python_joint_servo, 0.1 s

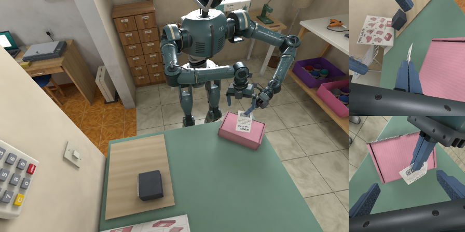R joints 88 15 -86 89 -100 82 119, 496 28 1053, 19 16 -97, 69 69 25, 110. L joints 72 49 -96 96 -32 21 30, 518 65 996, 30 -87 -39, -44 24 -87, 0. Torso joints 468. Base. Camera 985 -426 1727, -62 11 -78, 28 96 -8
right.servo_j([1.540, 0.254, -1.496, 1.547, -1.740, 1.429, 2.085])
right.gripper.move(0.110)
left.servo_j([1.260, 0.856, -1.676, 1.674, -0.562, 0.359, 0.530])
left.gripper.move(0.000)
torso.move(0.468)
base.move(0.000, 0.000, 0.000)

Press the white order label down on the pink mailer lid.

right.servo_j([1.524, 0.210, -1.504, 1.489, -1.773, 1.391, 2.083])
left.servo_j([1.187, 0.829, -1.591, 1.551, -0.539, 0.610, 0.378])
